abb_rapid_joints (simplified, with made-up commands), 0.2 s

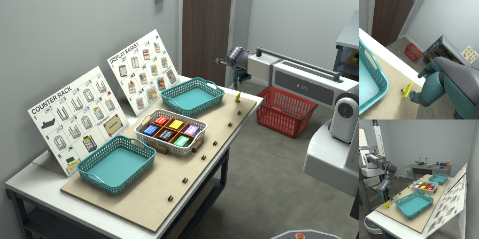R joints 9 85 104 -37 -74 77, 661 -197 118, 0 -1 -100, 20 -98 1, 22, tips 15 19 122, 15 76 123, 6 36 86, -8 31 78, -18 32 70. Torso joints 704. Base. Camera -297 1367 1139, 54 -63 -56, -76 -65 1
MoveAbsJ [8.8,85.3,103.9,-36.6,-74.1,76.7], v10, fine, tool0;
g_MoveTo 21.5;
Set_thumb [15.2,19.4,122.1];
Set_index [15.3,75.9,123.0];
Set_middle [6.1,36.0,86.5];
Set_ring [-8.3,31.2,77.7];
Set_little [-18.3,32.4,69.9];
Set_torso [704.2];
Set_base [0.0,0.0,0.0];

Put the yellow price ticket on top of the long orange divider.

MoveAbsJ [8.8,84.4,104.0,-36.8,-73.4,77.2], v20, fine, tool0;
g_MoveTo 27.6;
Set_thumb [15.2,13.9,122.1];
Set_index [15.3,80.9,123.0];
Set_middle [6.3,35.9,86.7];
Set_ring [-8.3,31.0,76.8];
Set_little [-17.8,32.4,69.6];
Set_base [0.0,-0.1,0.0];
